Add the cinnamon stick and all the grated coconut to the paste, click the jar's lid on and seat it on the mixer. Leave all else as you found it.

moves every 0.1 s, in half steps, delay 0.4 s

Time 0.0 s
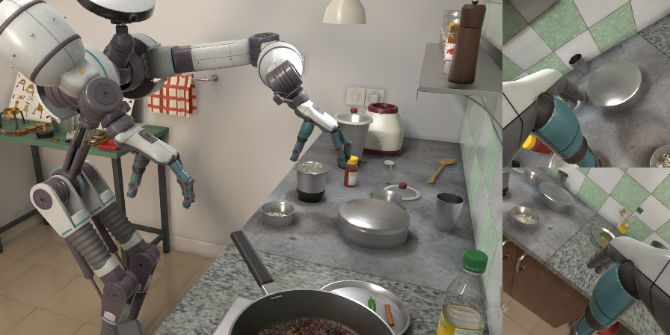C521 R449610492501600501597499476119t521486652i530630654m506630655e339478503 L551612561499600500403499524119t521513652i530370654m506370654e514550683

hold
E510502
E535508
E568515
E597521
E612524
E609523
E587519
E553512
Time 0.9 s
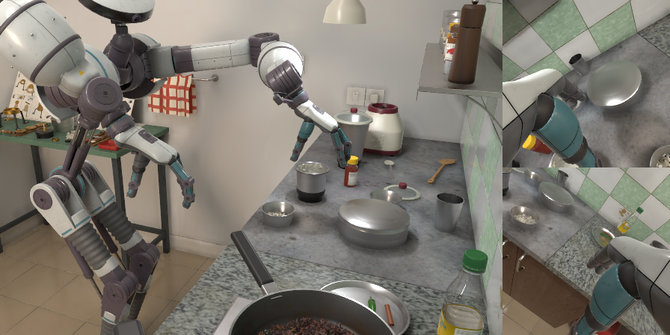C521 R449610492501600501597499476119t521486652i530630654m506630655e339479503 L551612561499600500403499524119t521513652i530370654m506370654e514550683

hold
hold
hold
hold
hold
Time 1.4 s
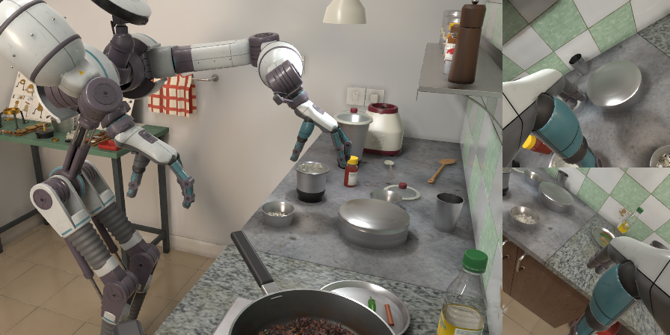C521 R449610492501600501597499476119t521486652i530630654m506630655e339478503 L551612561499600500403499524119t521513652i530370654m506370654e514550683

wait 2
Li498500500m500510500
Li496500500m500537493
Li493500499m501565468
Li494500499m502562450
Lm503537448
hold
Li499500500m501502488
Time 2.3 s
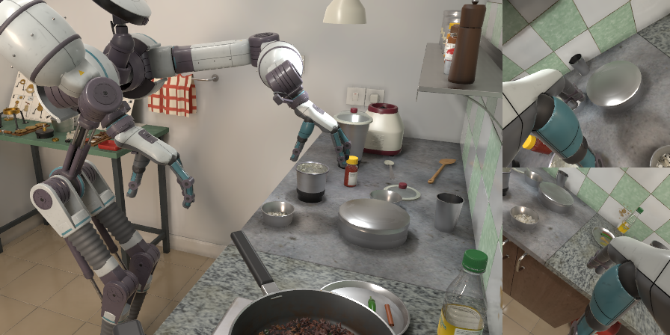C521 R449610492501600501597499476119t521486652i530630654m506630655e339478503 L551612561499600500403499524116t521514652i528371654m506383654e514550683

Lm500501496
Lm500500498
R499498496500500498500
R499496492499498492500
R495492483497494486500
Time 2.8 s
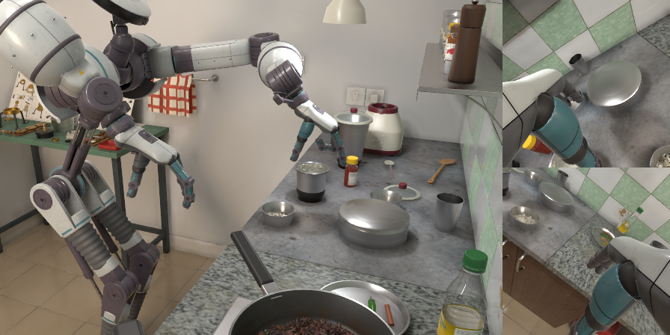C521 R449610492501600501597499476119t521486652i530630654m506630655e339478503 L551612561499600500403499524085t521514652i522371653m508445595e514550683

R489488476496492480500
R487484472493490475500
R483486475492488471500
R476488482494486471500
R470488491495482472500
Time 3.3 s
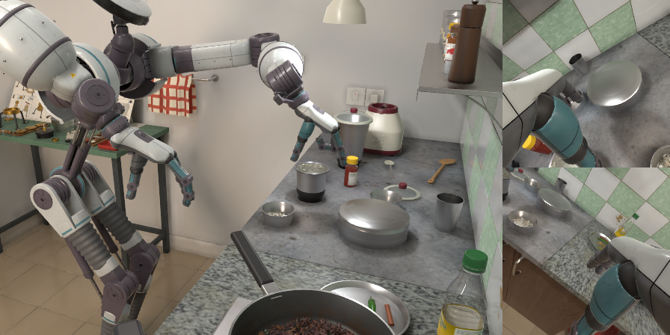C521 R449609489508600499597492479119t521486652i530630654m506630655e333483501 L551612561499600500403499524085t521514652i522371653m508445593e514550683

R466486502495480474500
R462482513498478478500
R463476517501476484500
R470468514504476487500
R479468510505478493500
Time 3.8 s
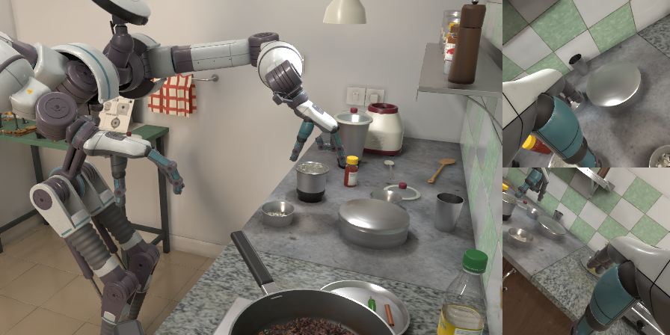C521 R443605484535594496594465494119t521486652i530630654m506630655e306503500 L551612561499600500403499524085t521514652i522371653m508445593e514550683

R489476506504484497500
R496486503504490499500
R498494502
hold
hold
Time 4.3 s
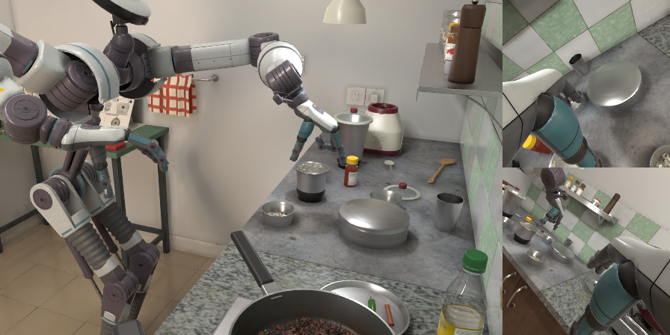C521 R436597488547588505587453513119t521486652i530630654m506630655e302496509 L551612561499600500403499524085t521514652i522371653m508445593e514550683

hold
hold
B501498500
B502495501
B502491502
B503488503
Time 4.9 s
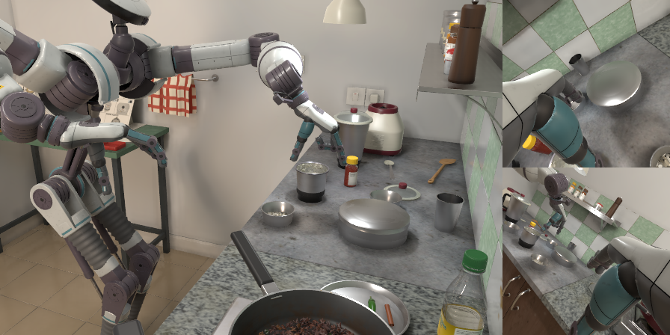C521 R435595489547588508587452514119t521486652i530630654m506630655e305492510 L551612561499600500403499524085t521514652i522371653m508445593e514550683

B505485504
B506481504
B507478504
B507475505
B508473506
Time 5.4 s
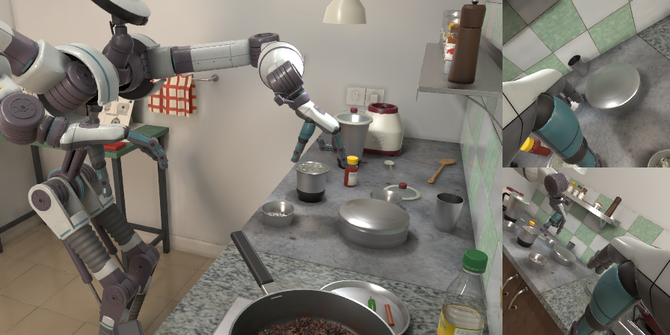C521 R437595485547588508587452515119t521486652i530630654m506630655e306492507 L551612558499600500403499523085t521514652i522371653m508445593e514550680

B509470507
B510468507
B510466508
B511465508
B512463508
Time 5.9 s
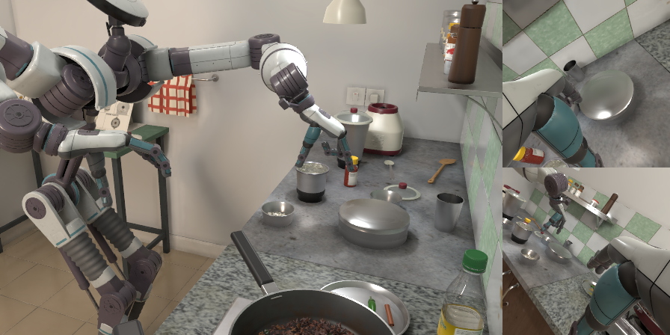C521 R440595473547588509586452517119t521486652i530630654m506630655e309492493 L554612548499600500402499521085t521514652i522371653m508445593e514550670

B512462508
B511462508
B511462508
B512461509
B512461509
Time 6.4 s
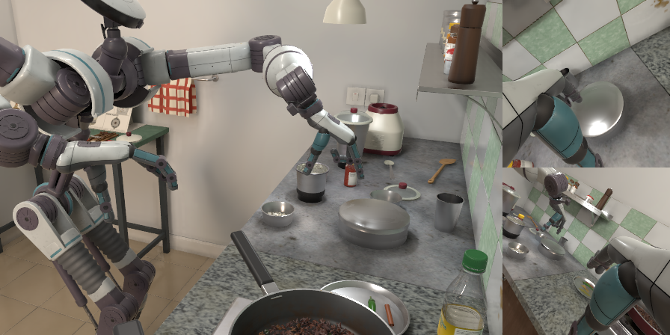C521 R447595455547588511586452519119t521486652i530630654m506630655e315492471 L558612534499600500402499518085t521514652i522371653m508445593e514550655

B512463508
B511464508
B511465508
B510466507
B510468507
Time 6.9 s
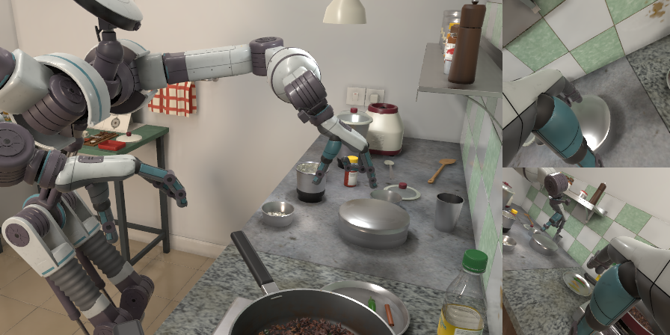C521 R454595435546588512585452522119t521486652i530630654m506630655e321492448 L562612518499600500401499515085t521514652i522371653m508445593e515550637

B509470507
B508473506
B507476505
B507479505
B506482504
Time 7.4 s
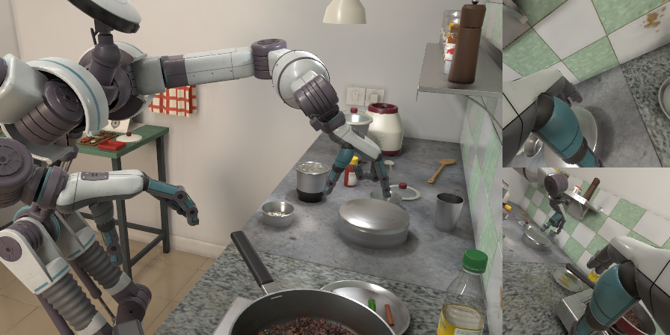C521 R461596418546588514584452524119t521486652i530630654m506630655e328492427 L567612504499600500401499512085t521514652i522371653m508445593e516550622

B504485503
B503488502
B503492502
B502495501
hold
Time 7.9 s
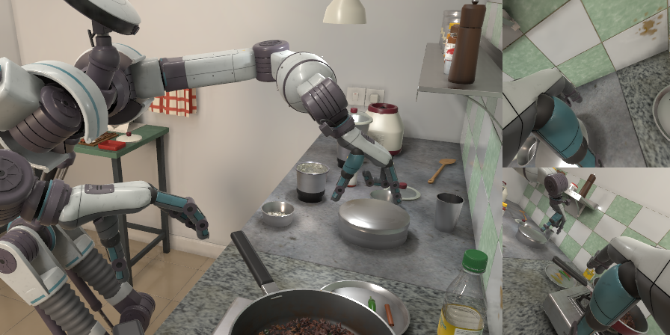C521 R466596408546588514584452526119t521486652i530630654m506630655e333492413 L570612495499600500401499510085t521514652i522371653m508445593e517550612

hold
hold
hold
hold
hold
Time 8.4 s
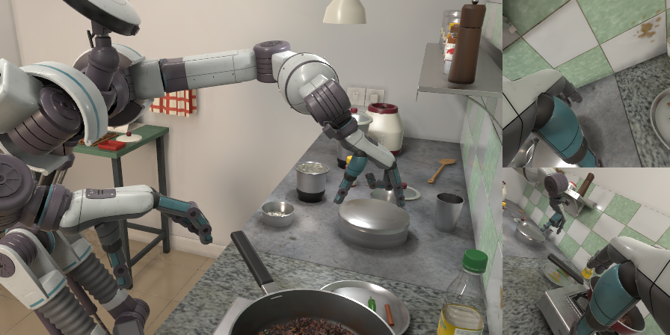C521 R467596405545588515584452526119t521486652i530630654m506630655e335492408 L571612493499600500400499510085t521514652i522371653m508445593e518550608

hold
hold
hold
hold
L500504492500506500500t500497501i500509502
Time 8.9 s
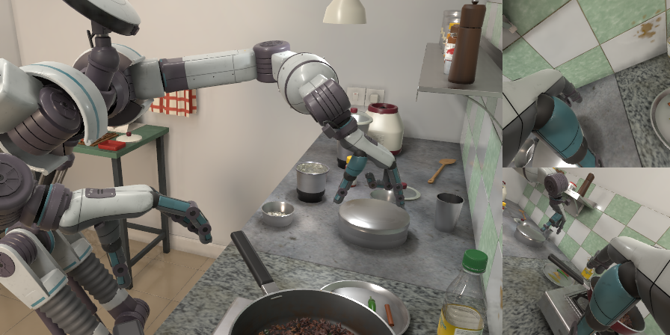C521 R467596405546588515584452526119t521486652i530630654m506630655e335492408 L571612493499600500400499510085t521514652i522371653m508445593e518550608

L501508484502514498500t500494501i500513502
L503514474502522498500t500491501i500515501
L502518464502528498500t500490500i500512500
L502522460502534496500t500490500i500510500
L502524458502536496500t500489500i500510497e503514484
L502524456502536496500t500489500i501511491e503512482
L502522456502536496500t500489500i500505495
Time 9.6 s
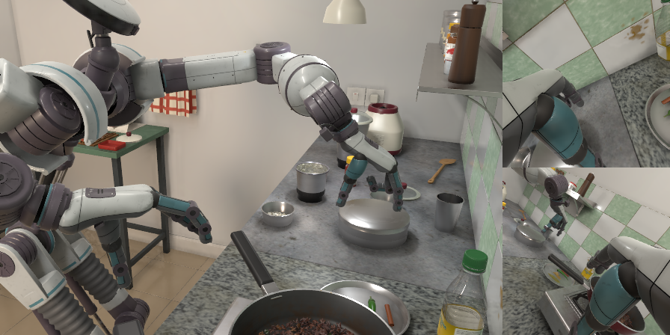C521 R467595405546588514584452526119t521486652i530630654m506630655e335492408 L571613490500600501402500520073t522508653i522384655m508445593e518551607

L502524458502536496500t500490495i500504493
L504522458502536496500t501491491i500501498
L502524458502536496500t501494499i501507497m500500499
L502522458502536496500t499504504i500500499m500501500e503518474
L502522456502536496500t499502501m500501500e503518470
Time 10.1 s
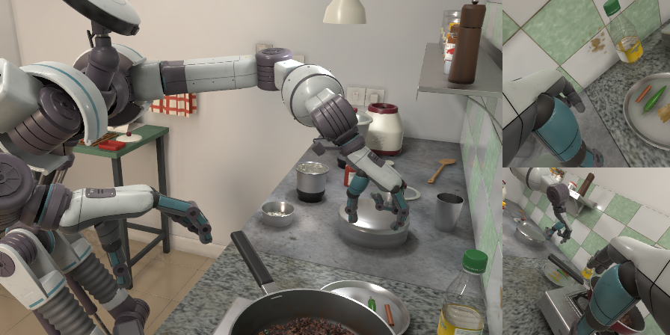C521 R467596405545588514584452526119t521486652i530630654m506630655e335492408 L572619478504600503414502551048t522491653i522401648m508445593e519555602

L502522456502536496500t500497493i500498500e501518472
L502524458502536496500t501488493i501507499m500500498e501522470
L502522458502536496500t500499496i500500499m500499500e500524466
L502524458502536498500t499500500i500501499e498530464
L502522458502536498500t500504498i499495500e498532460
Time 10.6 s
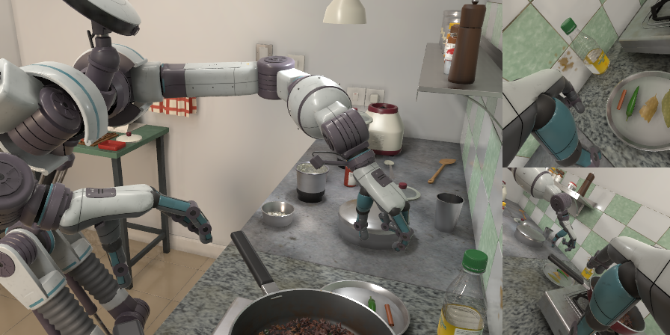C521 R467595405545588514584452526119t521486652i530630654m506630655e335492408 L573625466510599504436503577041t522486652i522403645m508446593e520560594

L504522458502536496500e496532456
L502526458502536496500i500498500e496536450
L502522456502536496500e492534448
L502526458504536496500
L502520460502534496500
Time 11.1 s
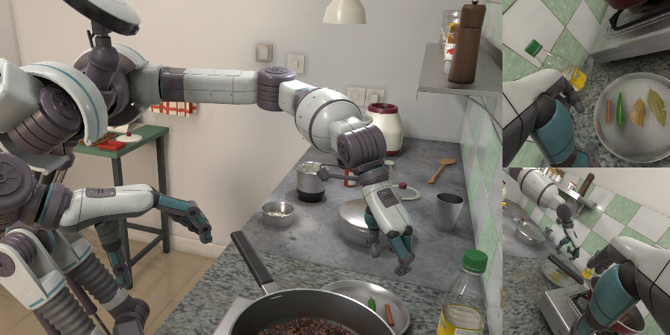C521 R467595405545588514584452526119t521486652i530630654m506630655e335492408 L574631454514599502466503594036t522481645i523404644m508445593e520567584

L502520466502530496500
L501514474502522496500
L501508482502514498500
L500504492502508500500
L500502498
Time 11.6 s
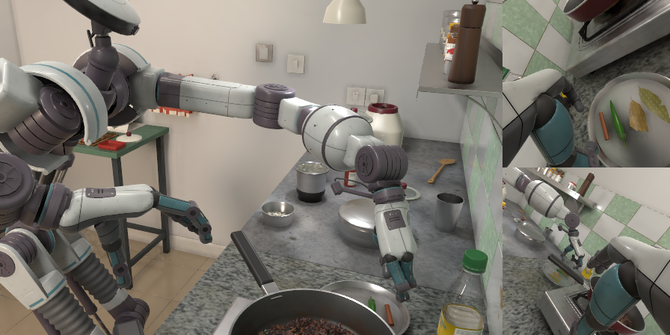C521 R467595405545588514584452526119t521486652i530630654m506630655e335492408 L575637442517598499500501600038t523482643i523402644m508445593e517577569

hold
hold
L494514502
L490528504
L492534506
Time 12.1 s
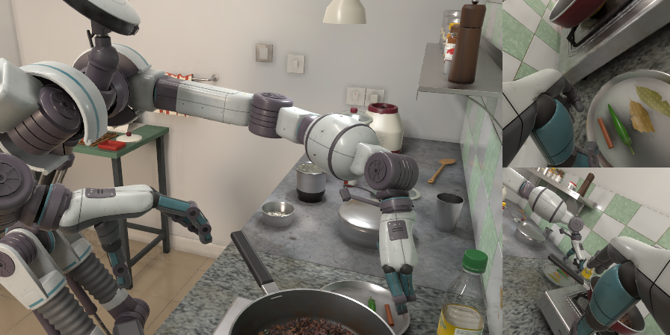C521 R467595405545588515584452526119t521486652i530630654m506630655e335492408 L575640438519598498512500599038t523482643i523402644m508445593e515580561

L496530506
L496530502e498508506
L496526500
L498522500
L500520500
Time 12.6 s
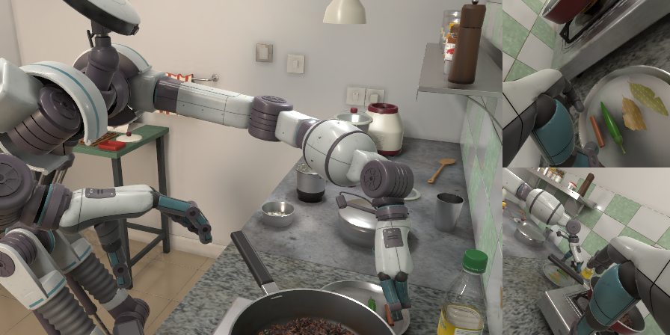C521 R467595405546588515584452526119t521486652i530630654m506630655e335492408 L574645439519598498512500599038t523482643i523402644m508445593e515583563

L500512500
hold
hold
Lt501498497i501502497
Lt502495492i502505492
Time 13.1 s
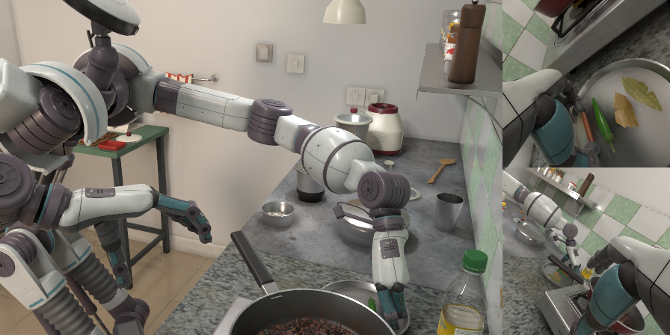C521 R467595405546588514584452526119t521486652i530630654m506630655e335492408 L573651439519598498512500599038t523482643i523403643m508445593e515586563

Lt502495492
Lt500499500i500501501
Lt499499504i500502504m500500499
Lt499499505i500503504m500501496
Lt500497500i501505498
Lt501496498m500500496
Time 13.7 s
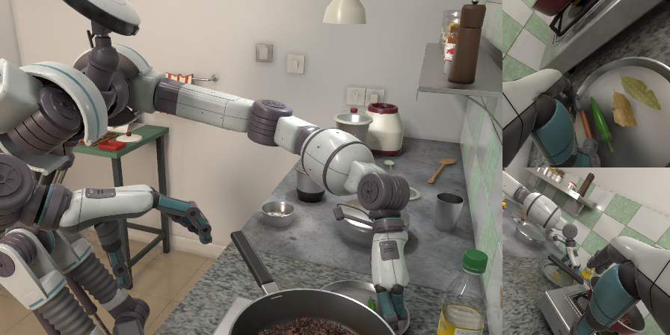C521 R467596405545588515584452526119t521486652i530630654m506630655e335492408 L573652439519598498512500599032t524478636i524405637m508445593e515586563

Lm500500496
Li500503499
Lm500500497
L502502502
L502490500
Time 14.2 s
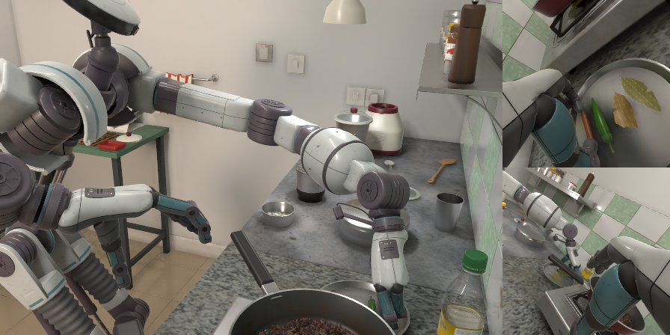C521 R467595405546588514584452526119t521486652i530630654m506630655e335492408 L573651439519598498512500599032t523478639i524406639m508446589e515586563

L502472502500498500500
L500448506
L497432518498494500500t500497499i501504499m500500498
L492444554498486502500t500496499e520458577
L488466591498478504500t500495499i501505499m500499497e521458615
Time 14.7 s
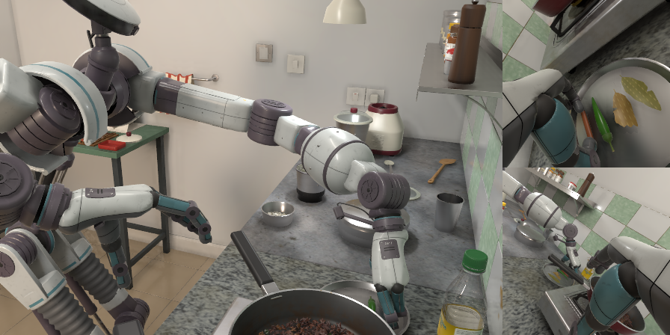C521 R467595405546588515584452526119t521486652i530630654m506630655e335492408 L573651439519598498512500599031t524477638i524407638m508446585e515586563

L485478609498474504500i500505498m500499497e514466631
L485482611496472504500e506470628
L485482609496472506500m500500498e500470620
L483482607498472506500e493472612
L483484609498472506500e487474609
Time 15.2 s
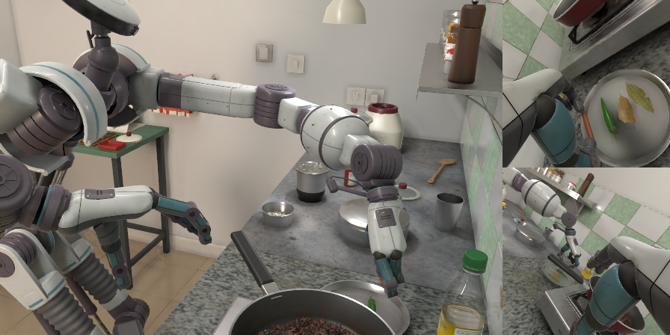C521 R467596405546588515584452526119t521486652i530630654m506630655e335492408 L571637450518598499502501600031t524477638i524407638m508445583e519576579

L485482609498472506500e481476607
L485482611498472506500e477480601
L485482609498472506500e471482599
L485482609498472504500e466484596
L485482609500472504500e462486594
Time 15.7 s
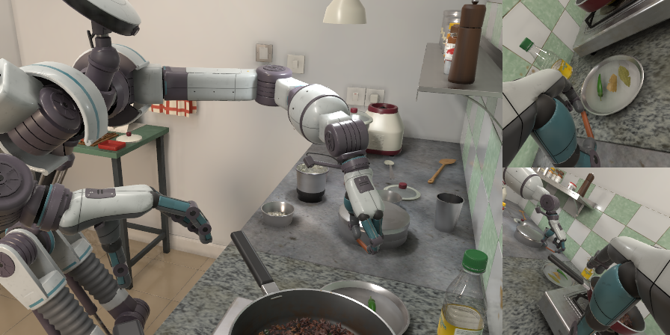C521 R467595405546588515584452526119t521486652i530630654m506630655e335492408 L567632480515599501475503597031t523477638i524407638m508445580e518568612

L485482609500472506500e458488592
L485480607498474506500e454488588
L485484609498474504500e450490586
L485482609500472504500e446490585
L485482609500472506500e442492583
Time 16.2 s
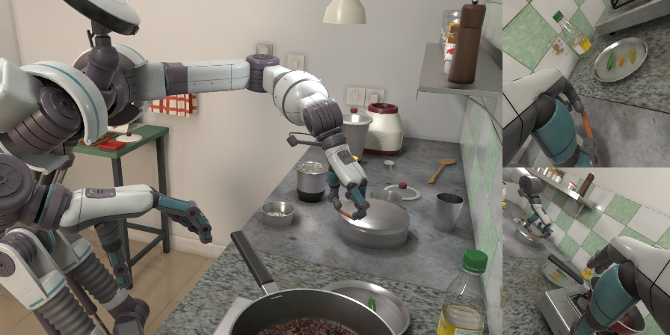C521 R467596405546588515584452526119t521486652i530630654m506630655e335492408 L562628510511599502450504587031t523477638i524407638m508445580e509563640

L485478607498472506500e439490577
L485482609498472506500e435494575
L485482611500472504500e433494569
L485480611500472504500e429492567
L485482609500472504500e429494561
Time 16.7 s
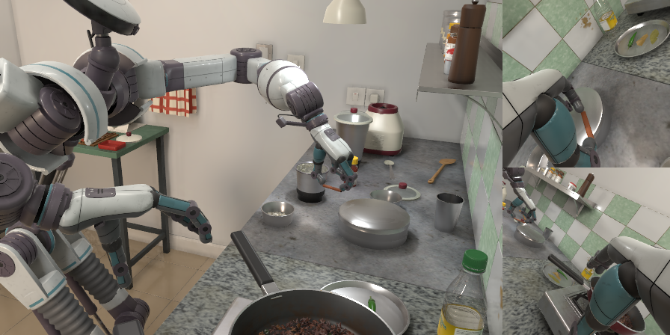C521 R467595405546588515584452526119t521486652i530630654m506630655e335492408 L557622540507600502429504571031t523477638i524407638m508445580e495561665

L487484603500474504500
L488484593500476504500
L489490571500482504500
L494492546500488504500
L499496522
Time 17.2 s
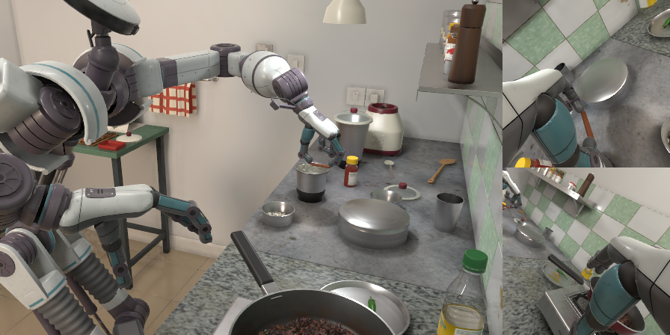C521 R467595405546588515584452526119t521486652i530630654m506630655e335492408 L553617570503600501413502549031t523477638i524407638m508445580e475560684

hold
hold
hold
L498518500
L498534500
